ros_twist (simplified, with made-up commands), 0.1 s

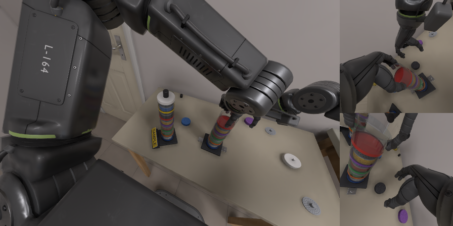R 503 -100 132, 0 0 -100, 49 87 0, 66, tips 12 0 104, 20 79 105, 5 79 105, -9 34 56, -18 33 50. L 419 -37 196, 0 0 -100, -100 -1 0, 48, tips 12 -9 104, 21 -69 105, 6 -70 105, -8 -36 47, -18 -35 43. Base. Camera 123 33 488, 59 29 -75, 44 -90 0

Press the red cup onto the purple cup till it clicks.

right_twist: {linear: {x: 0.000, y: 0.000, z: 0.000}, angular: {x: 0.00, y: 0.00, z: 0.00}}
right_gripper: {position: 0.067}
right_thumb: {thumb_x: 0.000, thumb_y: 0.000, thumb_z: 0.000}
right_index: {index_x: 0.000, index_y: 0.000, index_z: 0.000}
right_middle: {middle_x: 0.000, middle_y: 0.000, middle_z: 0.000}
right_ring: {ring_x: 0.000, ring_y: 0.000, ring_z: 0.000}
right_little: {little_x: 0.000, little_y: 0.000, little_z: 0.000}
left_twist: {linear: {x: -0.002, y: -0.003, z: 0.009}, angular: {x: 0.00, y: 0.00, z: 0.00}}
left_gripper: {position: 0.034}
left_thumb: {thumb_x: -0.027, thumb_y: 0.221, thumb_z: 0.080}
left_index: {index_x: 0.012, index_y: -0.103, index_z: 0.020}
left_middle: {middle_x: 0.003, middle_y: -0.109, middle_z: 0.034}
left_ring: {ring_x: 0.000, ring_y: 0.000, ring_z: 0.000}
left_little: {little_x: 0.000, little_y: 0.000, little_z: 0.000}
cmd_vel: {linear: {x: 0.000, y: 0.000}, angular: {z: 0.00}}
